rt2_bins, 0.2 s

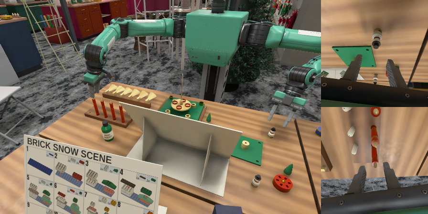R 762 -357 159, 8 -24 -97, 95 31 0, 36. L 475 446 98, 48 -13 -87, 23 97 -1, 50. Base. Camera 1243 337 606, -69 -44 -57, -52 85 -3

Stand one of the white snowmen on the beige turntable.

0 128 128 128 128 128 128 172 129 134 126 129 128 66 138 128 128 128
